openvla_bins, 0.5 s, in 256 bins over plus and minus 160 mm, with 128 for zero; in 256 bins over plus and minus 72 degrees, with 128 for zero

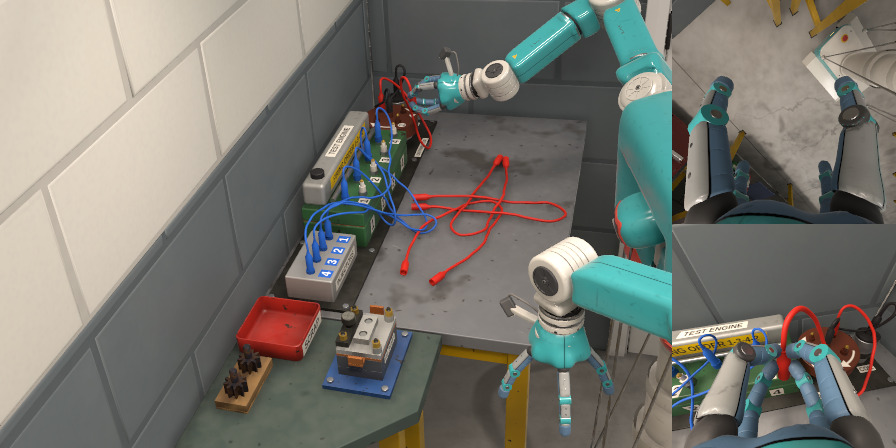R 184 -296 2014, -83 9 54, 54 30 78, 14, tips 0 -12 122, 11 0 122, 0 16 122, -16 0 122. L 313 235 1223, 9 83 56, 4 -56 83, 126, tips 0 73 123, 73 0 123, 0 -73 123, -73 0 123. Base. Camera 1881, -9 -83 -55

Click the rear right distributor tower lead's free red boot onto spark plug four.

92 139 146 139 121 135 0 128 128 129 128 128 129 128 129 129 127 128 129 128 128 128 128 128 128 255 128 128 128 128 128 128 128 128 128 128 128 128 128 128 128
